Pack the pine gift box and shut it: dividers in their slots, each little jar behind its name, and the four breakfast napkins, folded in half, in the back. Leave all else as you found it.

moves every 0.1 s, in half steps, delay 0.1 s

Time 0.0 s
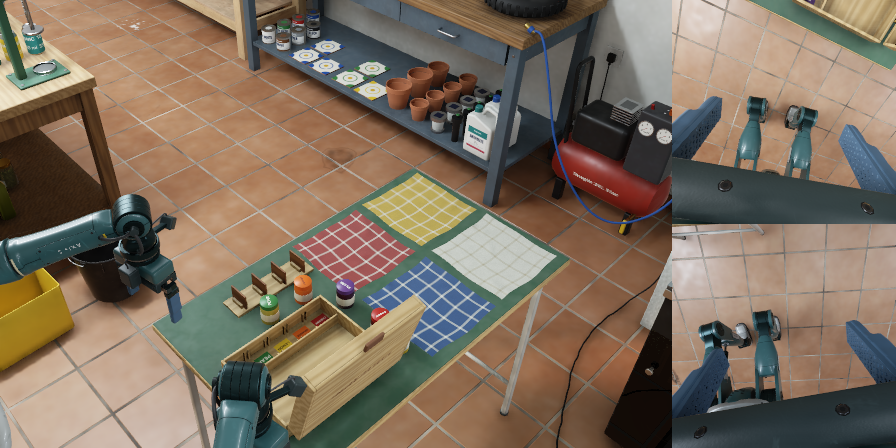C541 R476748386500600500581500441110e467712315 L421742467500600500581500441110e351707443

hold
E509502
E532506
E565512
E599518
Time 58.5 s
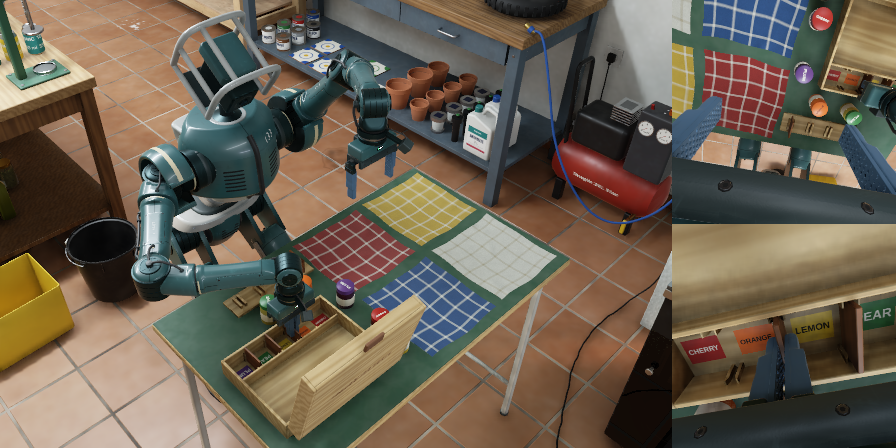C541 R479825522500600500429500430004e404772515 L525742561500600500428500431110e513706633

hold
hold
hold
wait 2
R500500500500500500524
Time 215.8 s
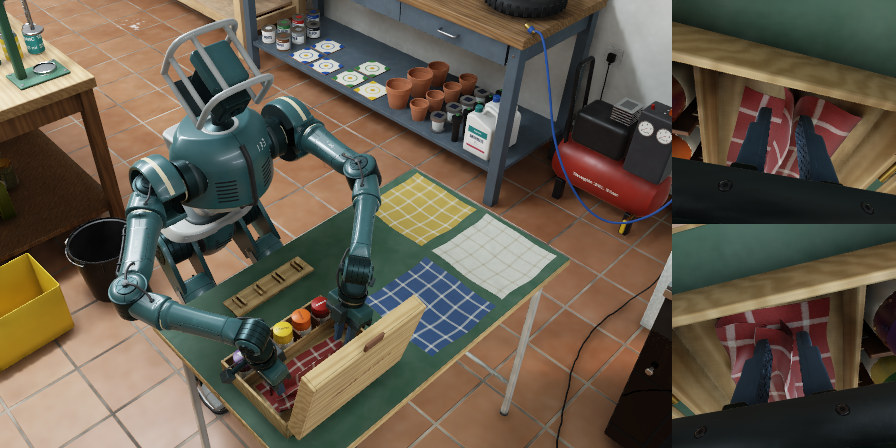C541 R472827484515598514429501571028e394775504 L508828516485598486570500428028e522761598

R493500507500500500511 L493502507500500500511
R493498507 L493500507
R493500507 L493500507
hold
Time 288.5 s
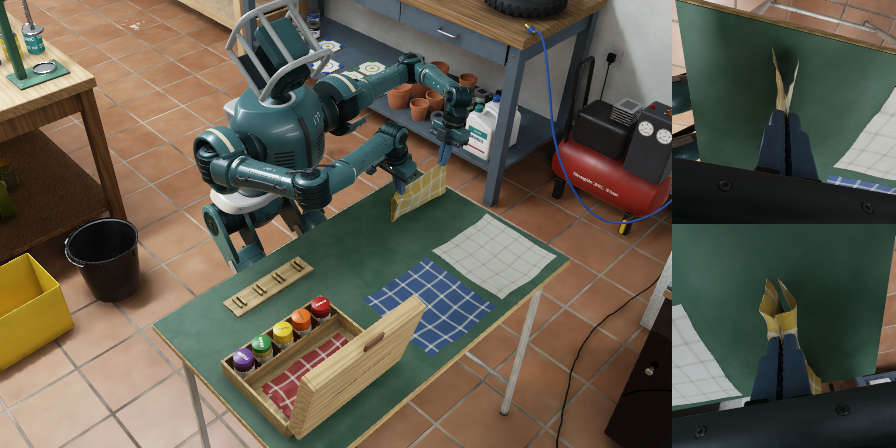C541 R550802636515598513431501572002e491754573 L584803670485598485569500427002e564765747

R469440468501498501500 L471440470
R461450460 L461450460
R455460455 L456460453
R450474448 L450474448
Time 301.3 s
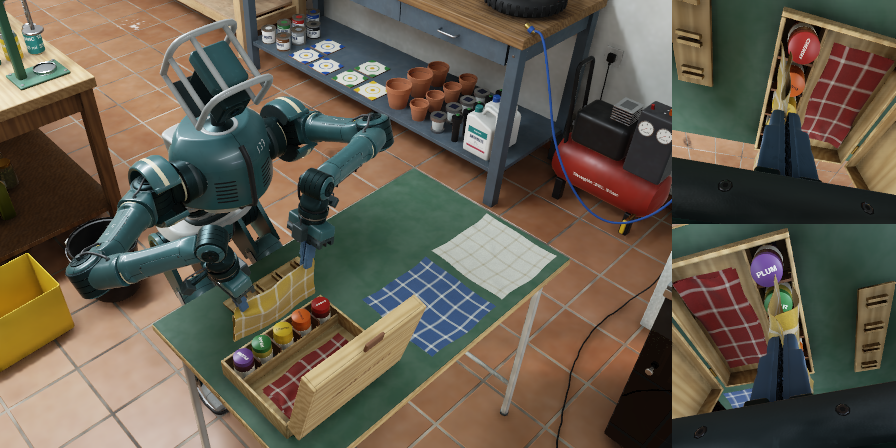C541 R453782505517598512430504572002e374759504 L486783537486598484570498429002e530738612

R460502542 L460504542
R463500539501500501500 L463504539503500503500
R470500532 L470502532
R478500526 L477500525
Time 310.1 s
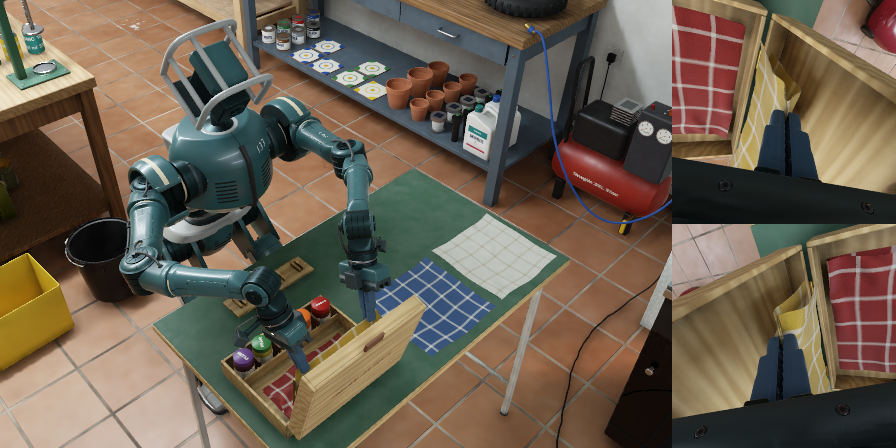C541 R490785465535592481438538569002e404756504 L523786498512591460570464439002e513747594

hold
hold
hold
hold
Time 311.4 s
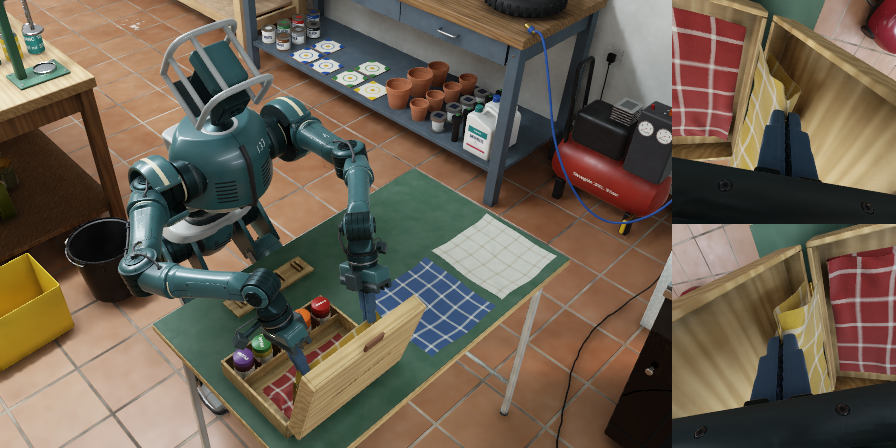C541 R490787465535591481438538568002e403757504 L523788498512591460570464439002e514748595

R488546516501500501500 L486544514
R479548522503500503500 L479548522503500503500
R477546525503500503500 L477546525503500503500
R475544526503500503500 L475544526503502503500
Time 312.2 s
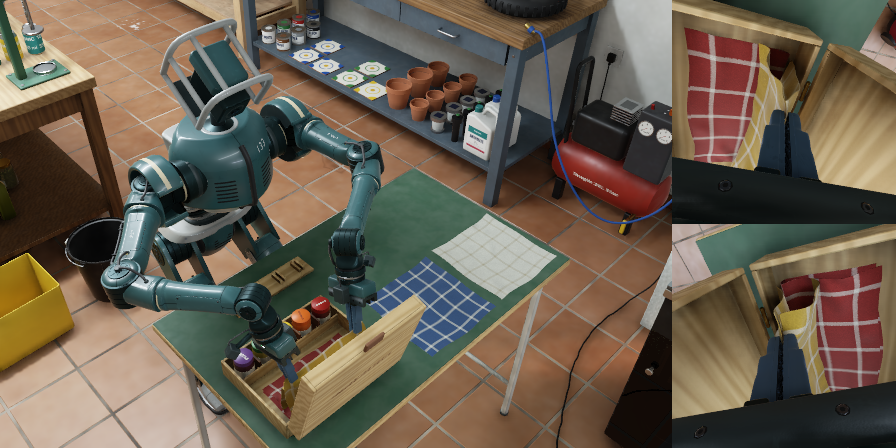C541 R482806474532593484436534569002e392765502 L515806506509593464571468437002e524752601

R474542530504500504500 L472540529504502504500
R472542529506500506500 L472542529506502506500
R472542529506498506500 L472544529506502506500
R472542529506498506500 L472542529506502506500
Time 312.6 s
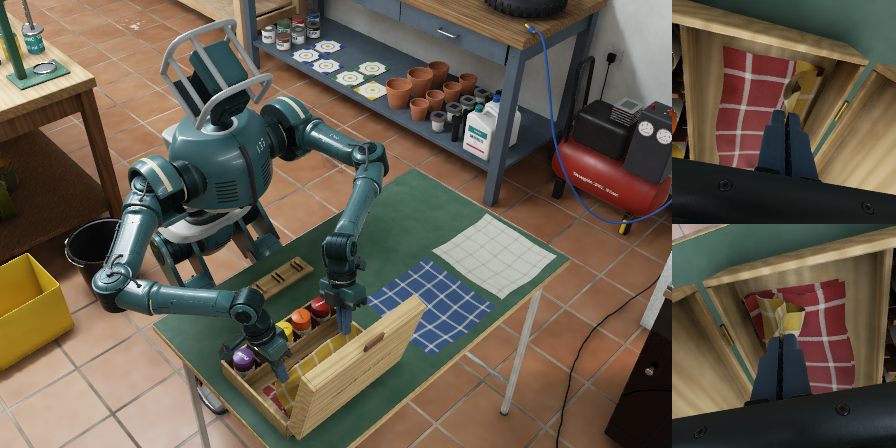C541 R477815480529595487435529570002e387768502 L510815512505594467571473435002e527755603

R472540529506498506500 L474538527506502506500
R477532525504500504500 L477532525506502506500
R481526520504500504500 L479526522
R488516513 L486518514503500503500
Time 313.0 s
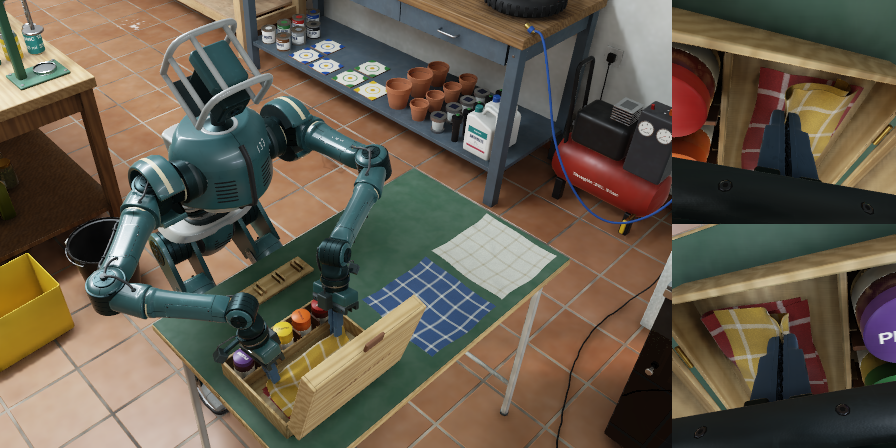C541 R471823486526596491434524571002e382770503 L504824518501595470571478433002e529758605

R492510509 L492512509
R496504504501500501500
R499502501
hold
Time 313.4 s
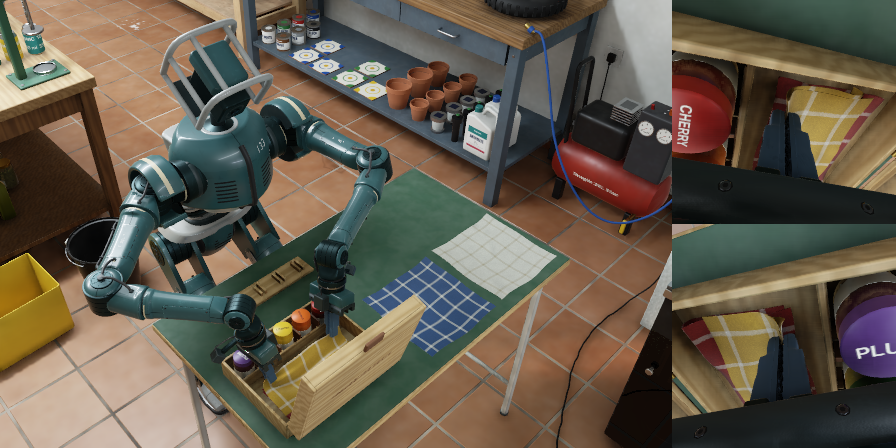C541 R469825488525597492433523571002e381771503 L502826520500596472571480433002e529759605

hold
hold
R500496500 L500496500
R500492500 L500492500
R501484499499500499500 L501484499
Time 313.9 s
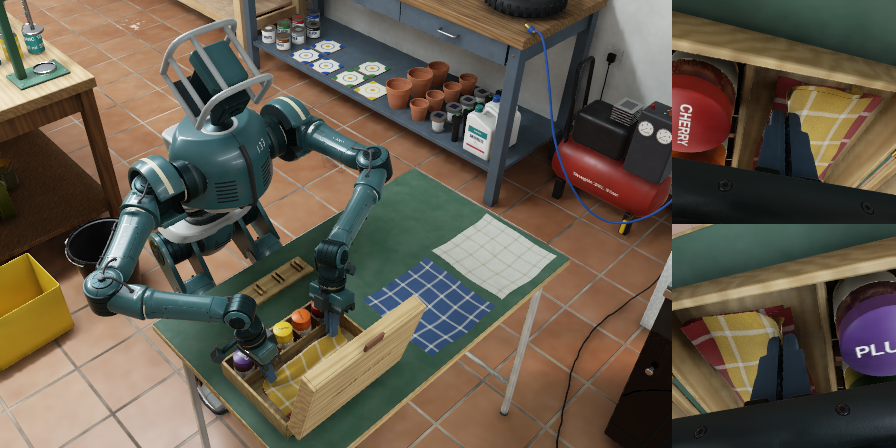C541 R469825488524597493433522571002e381771503 L502826520500596472571480433002e529759605

R503476497 L501476499499500499500
R504466496499500499500 L503466497
R504458496499500499500 L504458496497498497500
R507450493497500497500 L507450493496498499500
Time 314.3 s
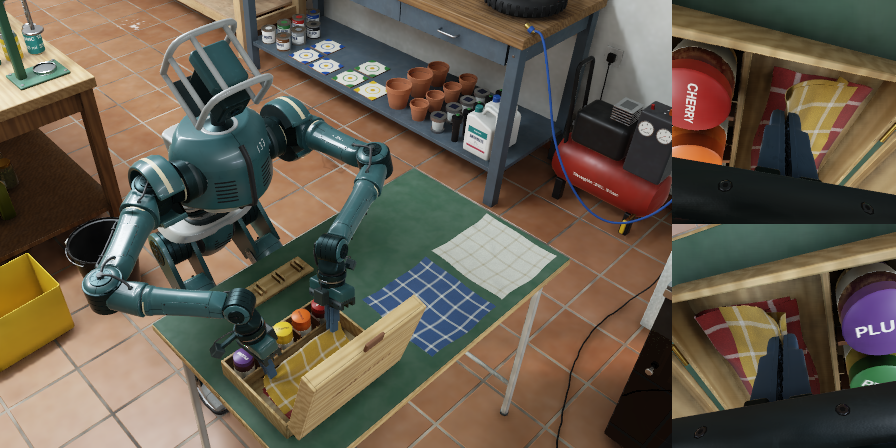C541 R470819487525596492434524571002e381770503 L503820520501596471571479433002e530757606

R510444490497500497500 L510444490494498497500
R512440487496500496500 L512442487496498496500
R514442486494502497500 L514440486496500496500
R517442483494502494500 L515440484496500496500
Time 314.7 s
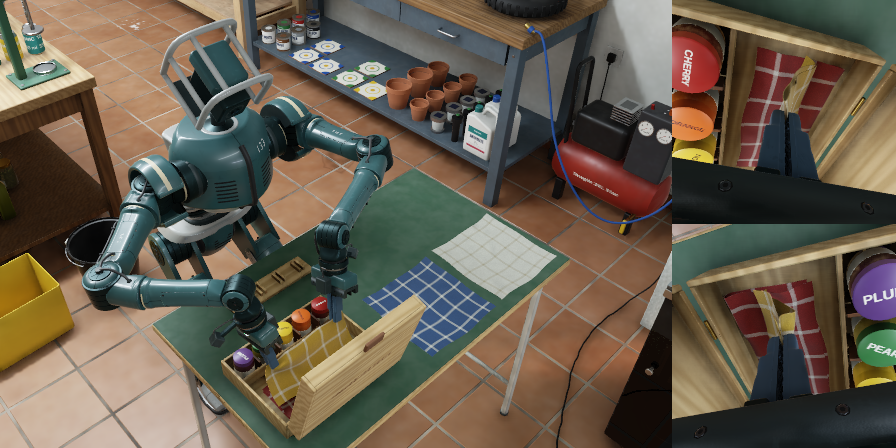C541 R472807485528595489434527570002e382766503 L505809517503594467571475435002e529752606

R519442480494500494500 L518442481494498494500
R521444478494500494500 L518444478494498494500
R522446477494502494500 L523446475496498493500
R526450473493502493500 L528452471494498492500
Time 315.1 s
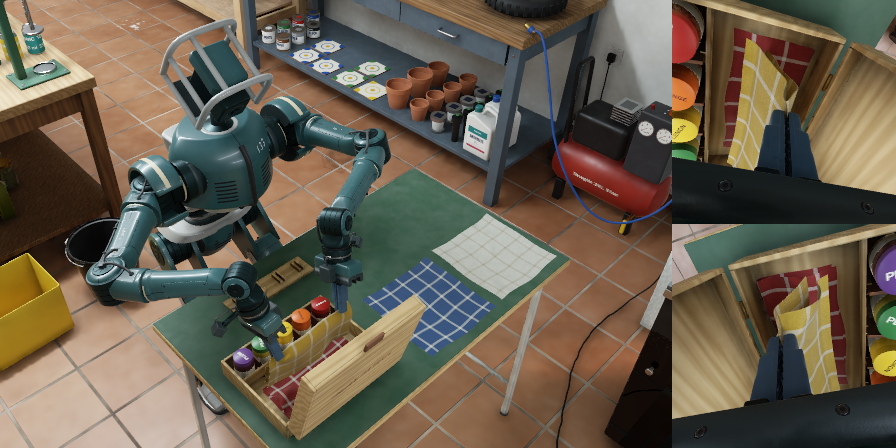C541 R476796481531594485436532570002e386762502 L508796513507593464571470436002e527746606

R530454465493502493500 L530454468493498493500
R534462461493502493500 L535462464493498493500
R539470460491502492500 L539468460493498493500
R539480457490502493500 L540480458491498492500
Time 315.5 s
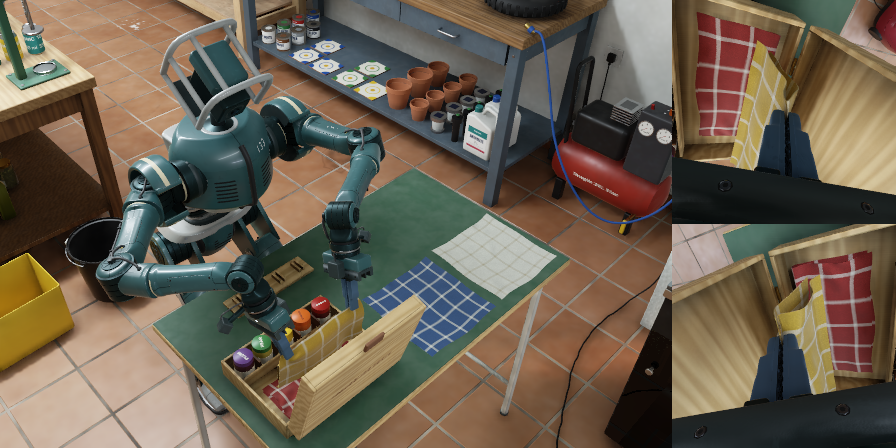C541 R482786474535592481438538569002e392759502 L515788506512591460570464439002e523744603

R540488455490500493500 L541488457491498492500
R537496458493500493500 L540498461493498493500
R532504464494502494500 L533502465494498494500
R525504471494502494500 L526506473496498496500
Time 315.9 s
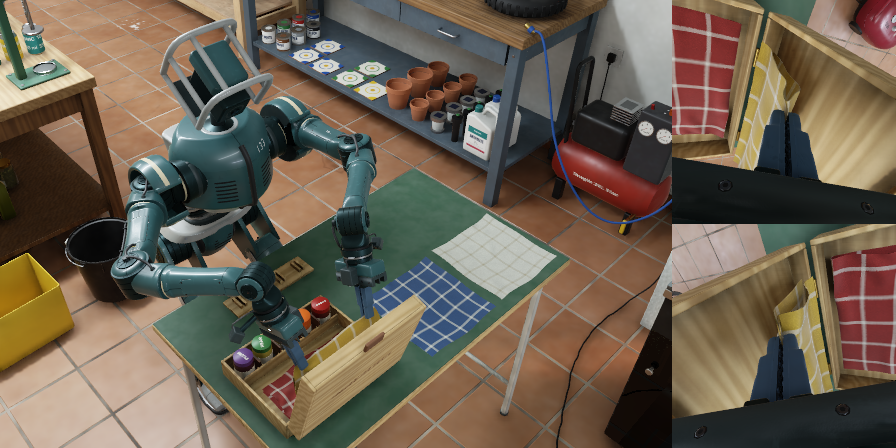C541 R490784465539589476441545567002e400758503 L523785498517588455569457442002e518745598

R521504478 L521504478
R512502484497500497500 L514502486497498497500
R508502491 L508500491
L506500497
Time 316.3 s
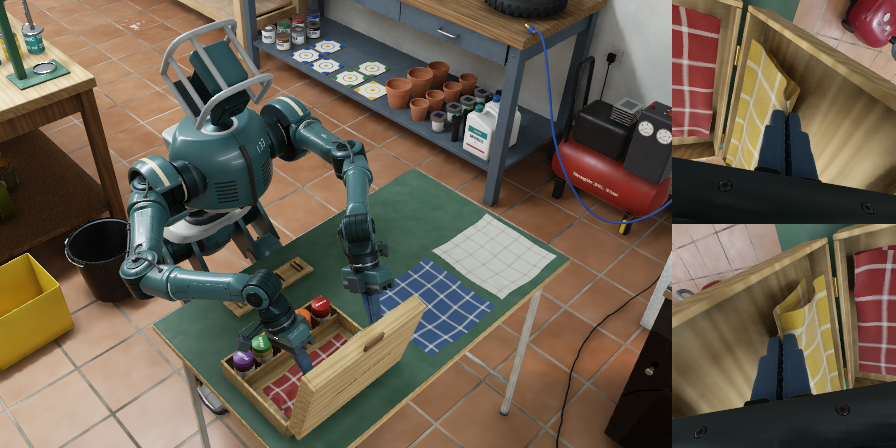C541 R494785461541587474442548566002e404758504 L527786494519587454569455443002e513747594

R501500499
hold
hold
hold
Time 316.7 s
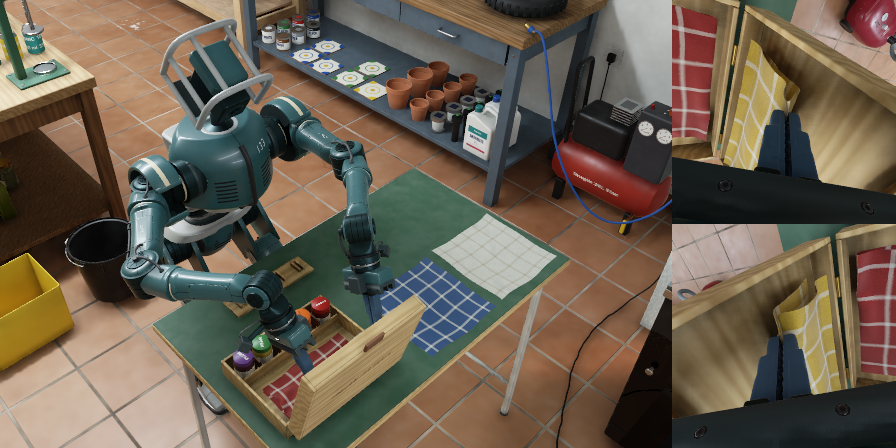C541 R495785461542587474442548566002e405758504 L527786494519586454569454443002e513748594

hold
hold
hold
hold
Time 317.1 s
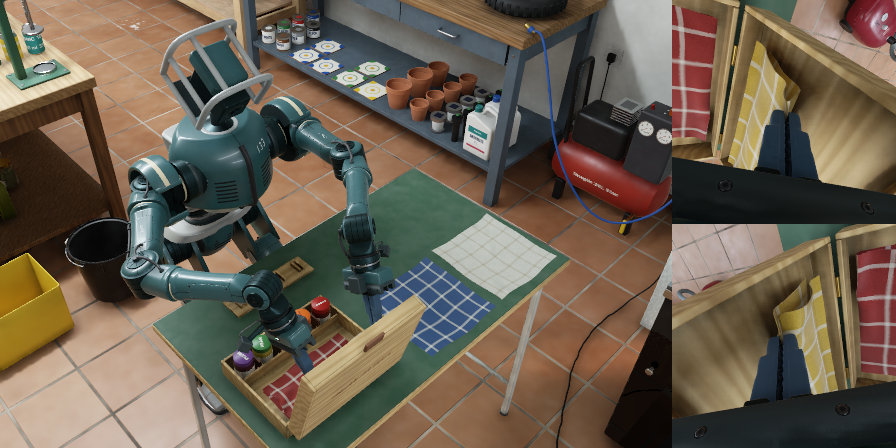C541 R495785461542587474442548566002e405758504 L527786494519586454569454443002e513748594

hold
hold
hold
hold
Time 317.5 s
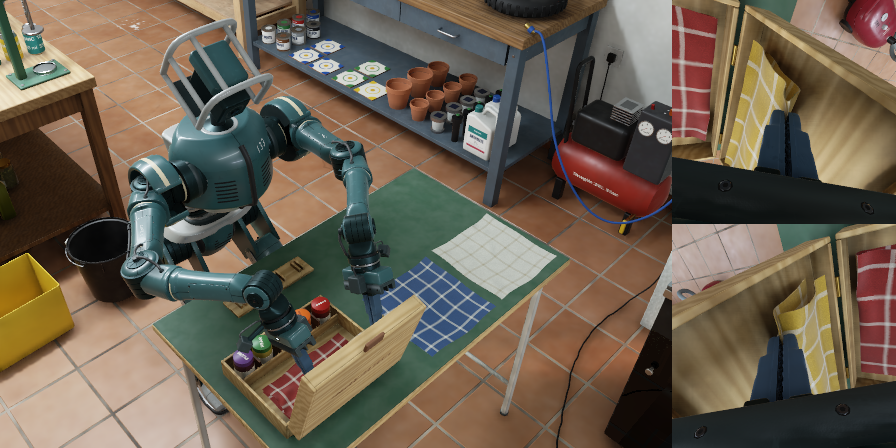C541 R495785461542587474442548566002e405758504 L527786494519586454569454443002e513748594

hold
hold
hold
hold
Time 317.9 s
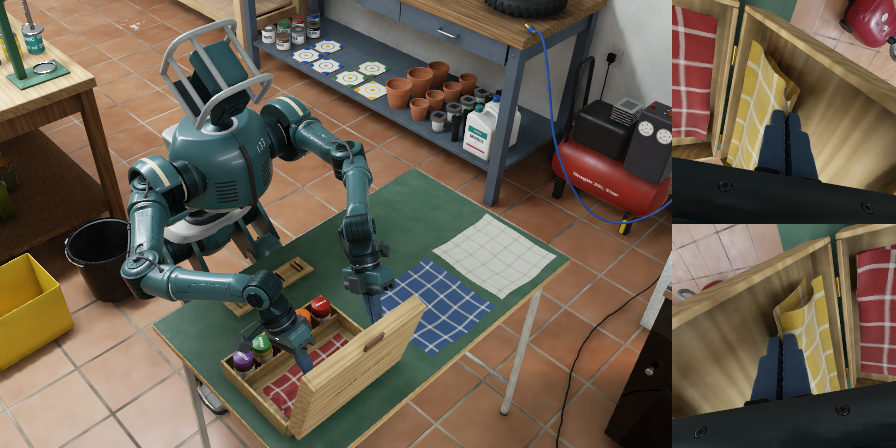C541 R495785461542587474442548566002e405758504 L527786494519586454569454443002e513748594

hold
hold
hold
hold
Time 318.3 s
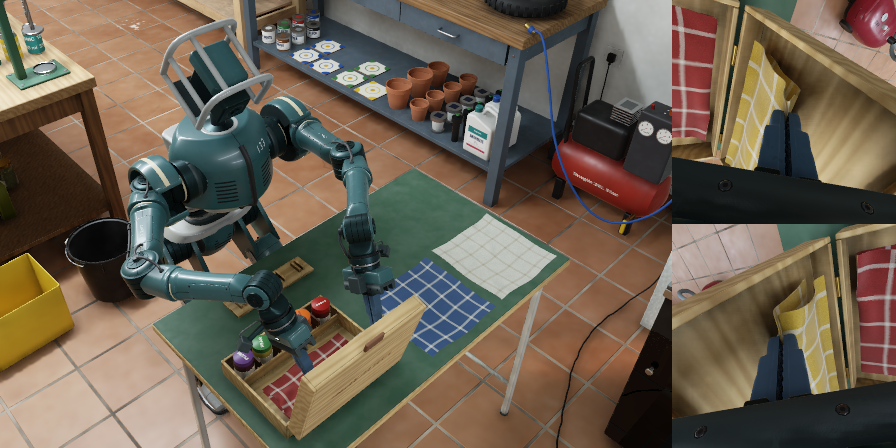C541 R495785461542587474442548566002e405758504 L527786494519586454569454443002e513748594

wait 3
R500504500 L500504500
R500510500 L501510499
R499520499 L501520499
R496526502 L499526501
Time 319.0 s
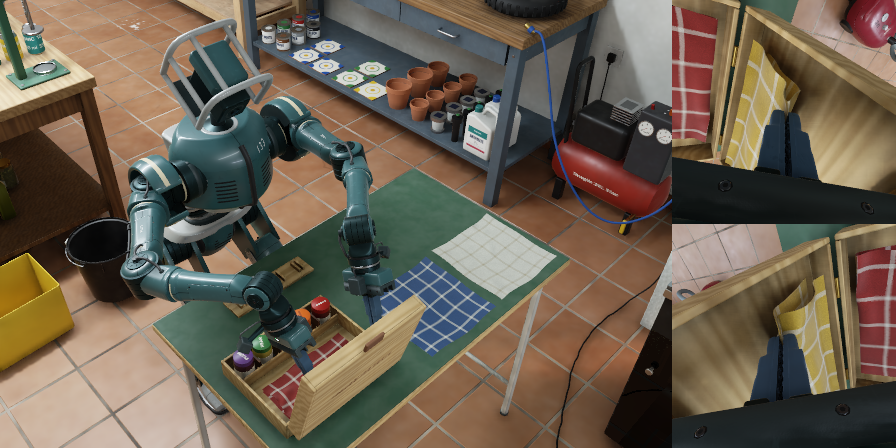C541 R495786461542587474442548566002e404759504 L527788493519587454569454443002e513748594

R490532510501502501500 L490532510501500501500
R483536517504502504500 L483536517504502504500
R478538523504500507500 L478538523506502506500
R477538525507498507500 L477538525506502506500
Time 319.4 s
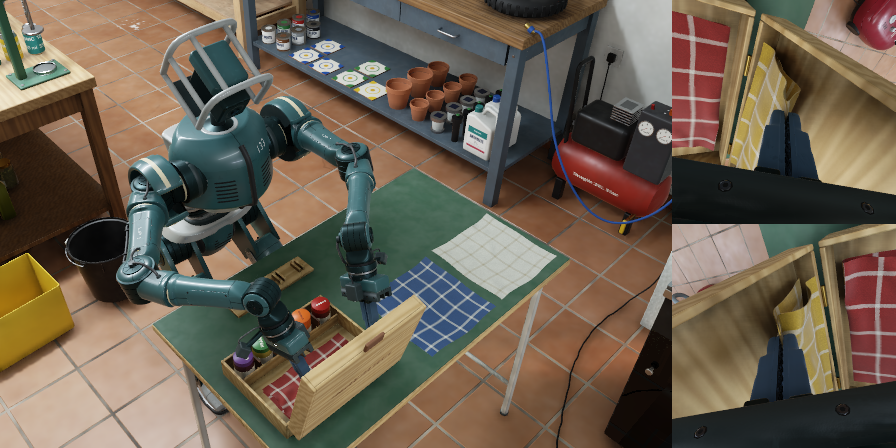C541 R492793463540588475442546567002e402761503 L525794496517588455569457442002e516750596

R477538527507498507500 L475538526506502506500
R475540526507498507500 L478538526507502507500
R477540525506498506500 L478540526507502507500
R477538525506500506500 L477540525507502507500
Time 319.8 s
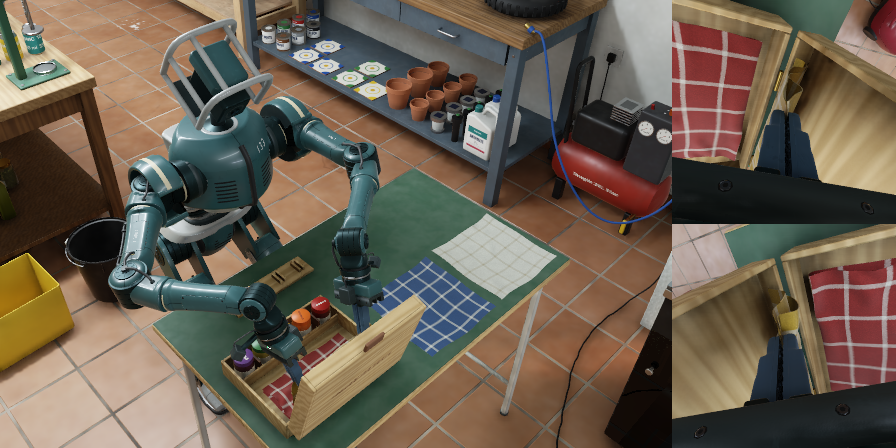C541 R487802469536591479439540568002e397765503 L520802501513590459570462439002e521752599

R477538525506500506500 L477538525506502506500
R475536526506500506500 L475536526506502506500
R475536526506498506500 L474536527506502506500
R475536526506498506500 L475536526506500506500
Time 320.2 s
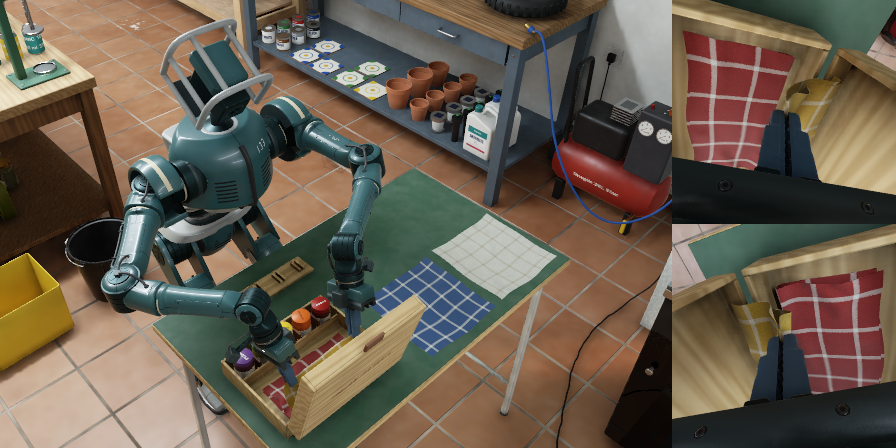C541 R482809474532593483437535570002e392768502 L515810506509592462571468437002e524755601

R475536529506500506500 L475536526506502506500e510504510
R474536527506500506500 L475536526506502506500
R474534527506498506500 L474534527506502506500
R474534527506498506500 L472534529506502506500
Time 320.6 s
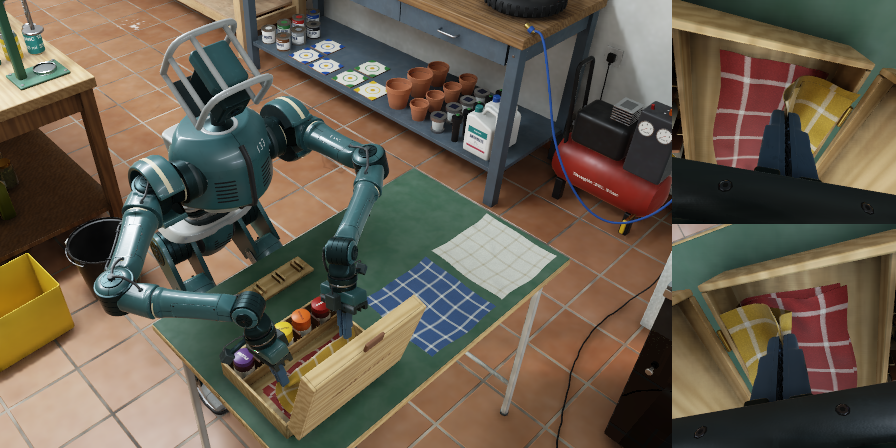C541 R477817480529595487435530570002e387770503 L510818512505594466571473435002e527756603

R472530529506500506500 L472530529506502506500
R474528530506500506500 L472528529506500506500
R475522526504500504500e479498502 L475522526504500504500
R479516522504498504500 L479516522503502503500
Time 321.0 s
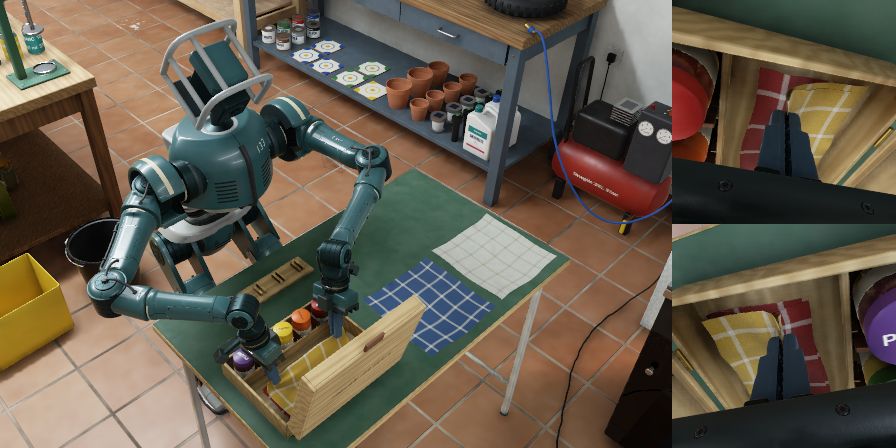C541 R471823486525596491434524571002e383772503 L504824518501595470571478434002e529759605

R486508514 L486510514503502503500
R493506510 L492506509
R496504504501500501500
hold
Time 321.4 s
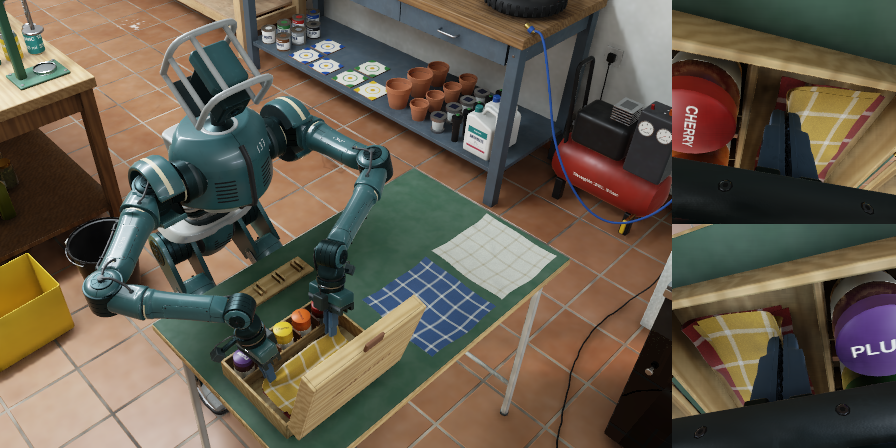C541 R469825488524597492433522571002e380772503 L501826521500596471571480433002e530759606

R500500500 L500500500
hold
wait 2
R500500500500500500516 L500500500500500500516
hold
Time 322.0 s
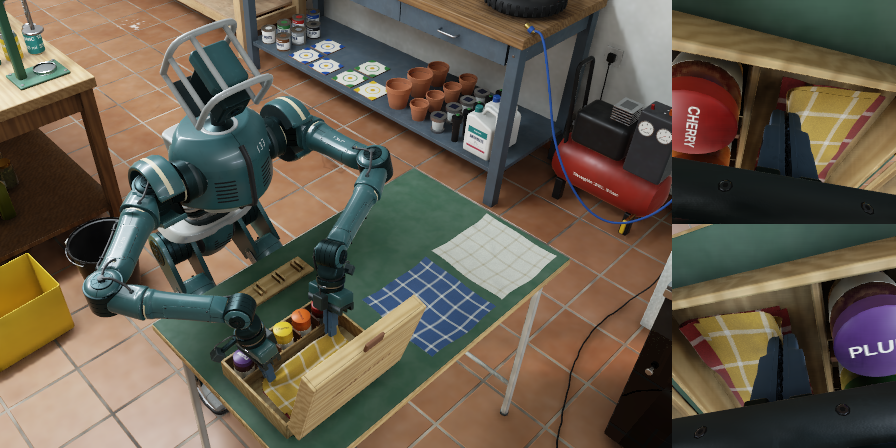C541 R469825488524597493433522571002e380772503 L501826521500596471571480433002e530759606

hold
hold
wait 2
R500498500 L500498500
R499492501501500499500 L499492501
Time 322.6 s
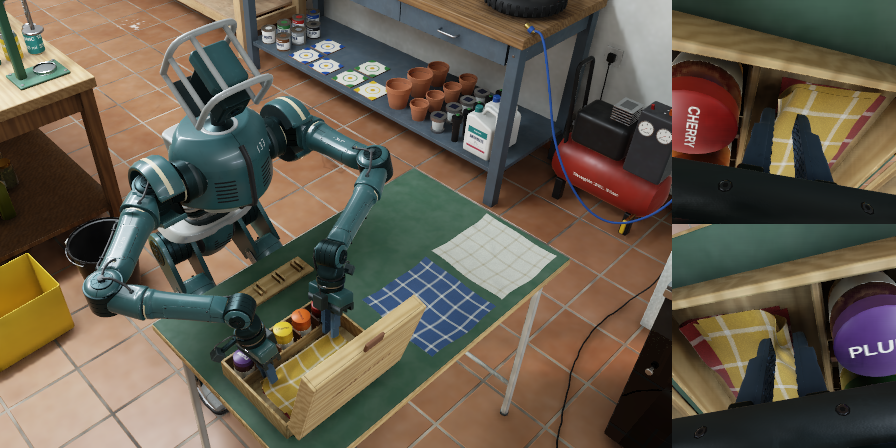C541 R469825488524597493433522571018e380772503 L501826521500596471571480433018e530759606

R499482501504500498500 L499482501501500501500
R499470501507500498500 L497472503504500501500
R499462501 L497462503
R497454503503498500500 L497454503503500503500
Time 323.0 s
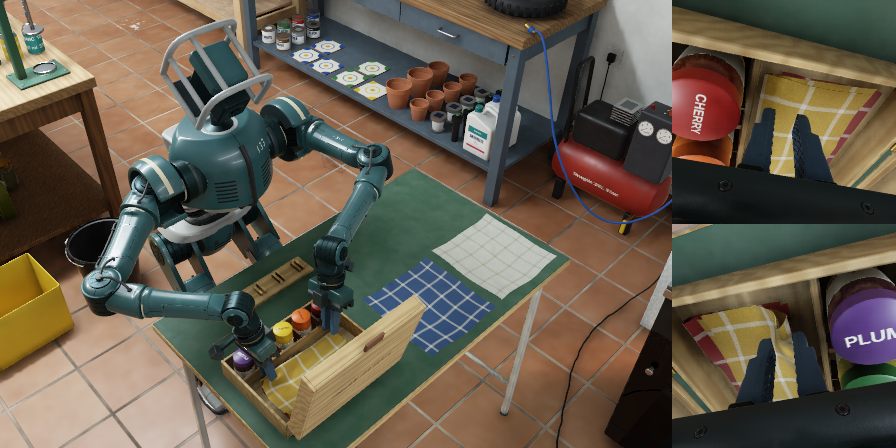C541 R468822489524597495433520572018e380771503 L501823521499596472571481432018e530758606

R500450500504498501500 L500450500
R506450494504498504500 L506450494503502503500
R510452490504500504500 L508452488504502504500
R515454487504500504500 L514454486506502506500
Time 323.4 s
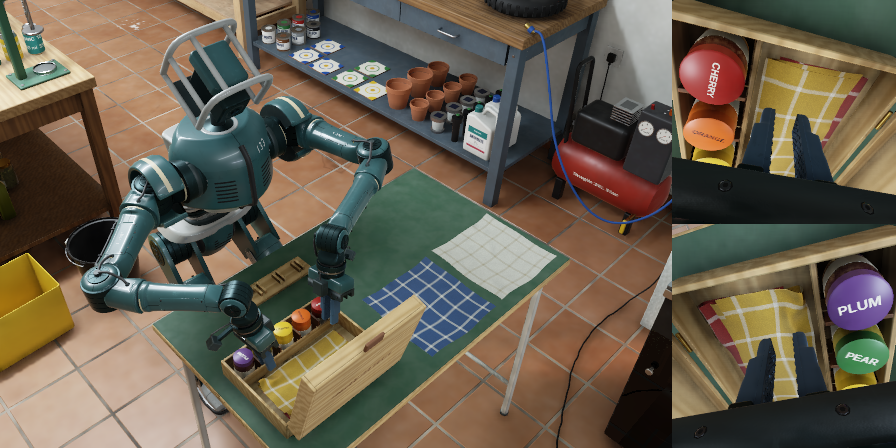C541 R468812488524597498432518572018e381768503 L501813521497597474571484432018e529753606

R515458484504500504500 L514458486504502504500
R515464487504498504500 L514464486504502504500
R511470488503498503500 L511472488
R508480491503500503500 L507480493503500503500
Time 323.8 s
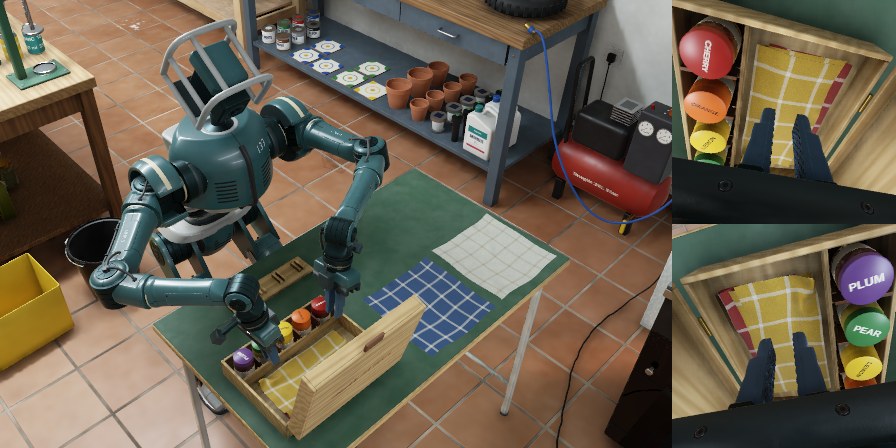C541 R471803486521598501432513572018e388764502 L504804518493597477571489430018e527751604

R504490496 L503488494
hold
R499500499
hold
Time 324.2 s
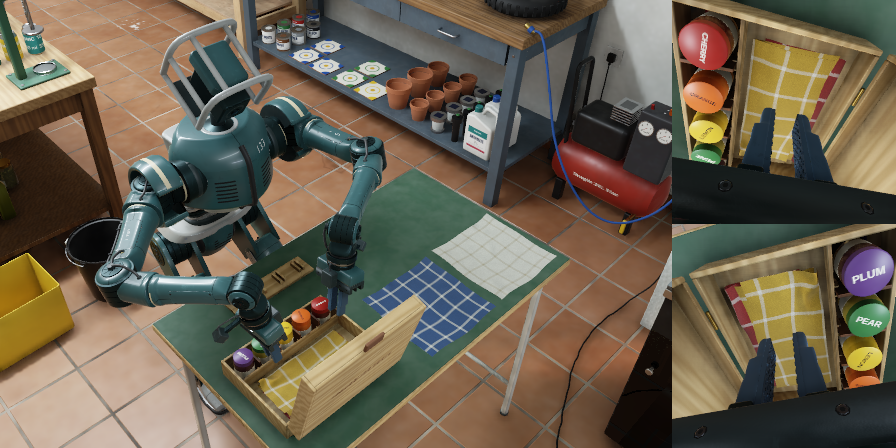C541 R472800485519598503431511572018e390763502 L505801517492597479571490430018e525750603

hold
R504500504500500500534 L506500506500500500534
R512500511 L513500512
R523500522503502500500 L525500523501502501500
R536500532506502500500 L535500533501504501500
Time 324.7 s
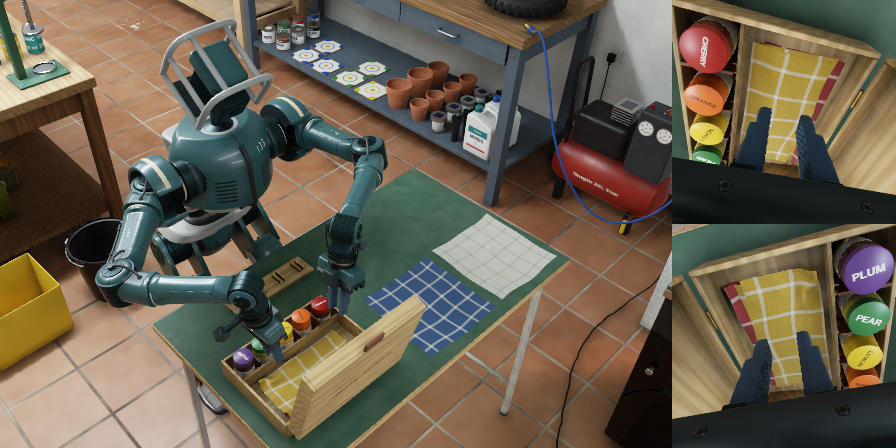C541 R473800486519598503431512572030e391763502 L506801518492597479571490430029e526750604

R548502543508504500500 L548502546503506503500
R558502550508504500500 L558502552504508504500
R565504551507506501500 L566504555504508504500
R569506547504506501500 L569508552504508504500
